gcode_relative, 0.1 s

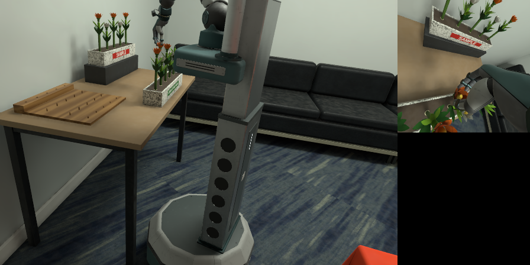R 545 -378 1043, -26 7 -96, 83 -49 -26, 24, tips 15 25 124, 24 63 125, 6 65 125. Base. Camera -341 1052 1281, 34 -84 -43, -90 -42 11

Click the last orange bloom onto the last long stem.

G91 G1 X-2.9 Y-22.6 Z5.7 A-0.2 B0.0 C-1.7 S9.5
